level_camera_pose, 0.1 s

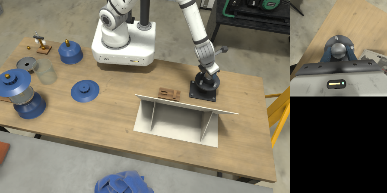R 366 827 710, 42 89 20, 43 0 -90, 47. Base. Camera 989, 3 83 56, 100 -4 0
R592707428542589520543500410047 B500500500

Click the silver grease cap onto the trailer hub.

R592708428542589520543500410038
